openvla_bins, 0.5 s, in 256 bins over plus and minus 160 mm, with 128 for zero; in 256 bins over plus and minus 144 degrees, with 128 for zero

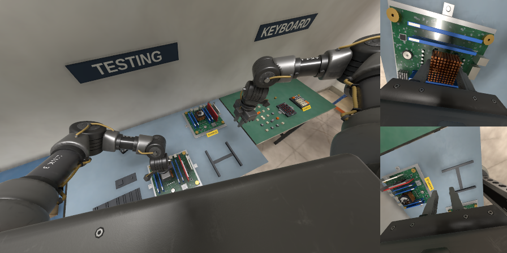R 252 -23 665, 0 55 84, 33 79 -52, 28. L -133 268 726, 0 55 84, -40 -77 50, 58. Base. Camera 812, 0 -55 -84

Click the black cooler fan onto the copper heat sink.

128 128 128 128 128 128 66 128 127 125 128 128 128 168 128 128 128
